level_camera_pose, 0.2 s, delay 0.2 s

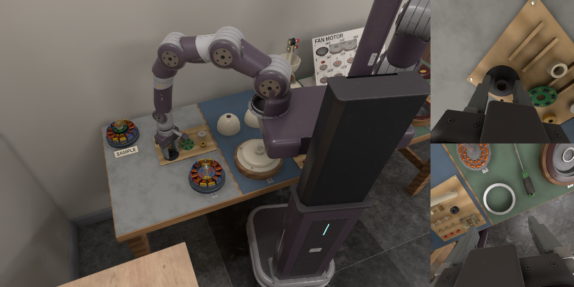R 660 720 953, 0 100 0, 100 0 8, 94. L -218 942 835, 0 100 0, 64 0 76, 44. Base. Camera 967, -2 73 68, 100 3 0
R665680488500600500600500508094 L446736459500600500564500576044 B500500500

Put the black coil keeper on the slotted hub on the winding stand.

L446736459500600500564500577022
